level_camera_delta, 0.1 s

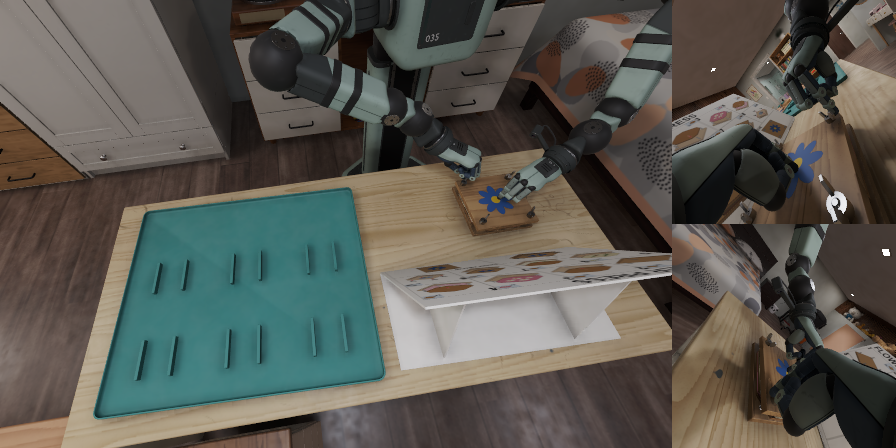R 286 568 470, 27 96 -11, 89 -29 -35, 0, tips 17 37 67, 15 37 103, 5 36 62, -8 34 55. L 360 576 414, -45 88 -14, 70 44 56, 0, tips 18 -37 68, 15 -37 103, 5 -37 63, -9 -34 56. Base. Camera 619, -3 85 52, 100 4 0

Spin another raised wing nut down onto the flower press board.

R512498496500501500500t500500500i499507502m500500500r500500500 L502516504503500498500t500499500i502509495m500500500r500500500
